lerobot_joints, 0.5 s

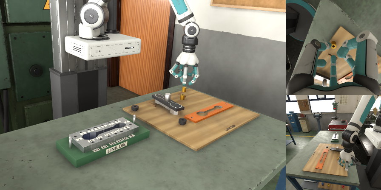R joints -42 29 119 0 32 62, 400 306 64, 0 0 -100, 94 -34 0, 35, tips 0 -23 147, 26 -8 108, 16 22 147, -15 21 146, -25 -9 108. Torso joints 742. Base. Camera 1150 -684 457, -68 64 -36, 67 74 6
{"j1.pos": -42.0, "j2.pos": 29.2, "j3.pos": 118.6, "j4.pos": -0.1, "j5.pos": 32.0, "j6.pos": 62.1, "grip.pos": 22, "thumb_x.pos": 0.0, "thumb_y.pos": -22.8, "thumb_z.pos": 146.9, "index_x.pos": 25.6, "index_y.pos": -8.3, "index_z.pos": 108.1, "middle_x.pos": 16.0, "middle_y.pos": 21.7, "middle_z.pos": 146.6, "ring_x.pos": -15.4, "ring_y.pos": 21.5, "ring_z.pos": 146.2, "little_x.pos": -25.5, "little_y.pos": -8.6, "little_z.pos": 108.1, "t1.pos": 741.5, "forward.pos": 0.0, "left.pos": 0.0, "turn_left.pos": 0.0}

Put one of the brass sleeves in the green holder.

{"j1.pos": -41.9, "j2.pos": 31.1, "j3.pos": 118.4, "j4.pos": -0.1, "j5.pos": 30.3, "j6.pos": 61.9, "grip.pos": 22, "thumb_x.pos": 0.0, "thumb_y.pos": -22.6, "thumb_z.pos": 146.8, "index_x.pos": 25.6, "index_y.pos": -8.2, "index_z.pos": 108.5, "middle_x.pos": 16.0, "middle_y.pos": 22.1, "middle_z.pos": 146.0, "ring_x.pos": -16.0, "ring_y.pos": 22.2, "ring_z.pos": 146.3, "little_x.pos": -25.5, "little_y.pos": -8.5, "little_z.pos": 108.4, "t1.pos": 741.5, "forward.pos": -0.2, "left.pos": 0.1, "turn_left.pos": 0.0}
